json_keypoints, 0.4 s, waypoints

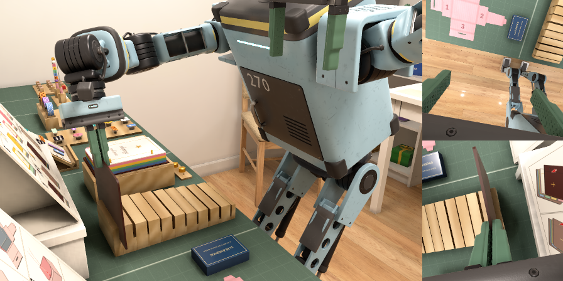R 581 89 177, -1 34 -94, 100 0 -1, 3. L 330 354 402, 0 0 -100, 0 -100 0, 110. Base. Camera 738 810 506, -45 -81 -38, -87 49 0
{"right": {"points": [583.0, 48.1, 289.7, 570.2, 88.6, 176.9, 592.8, 88.6, 176.7]}, "left": {"points": [330.0, 353.9, 521.7, 329.5, 288.5, 401.9, 329.6, 418.5, 401.5]}, "base": [0.0, 0.0, 0.000]}

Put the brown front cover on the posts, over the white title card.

{"right": {"points": [580.8, 23.4, 449.8, 569.0, 65.6, 337.6, 589.0, 65.4, 337.2]}, "left": {"points": [329.7, 353.9, 522.0, 329.2, 288.5, 402.2, 329.3, 418.5, 401.8]}, "base": [0.1, 0.0, 0.000]}
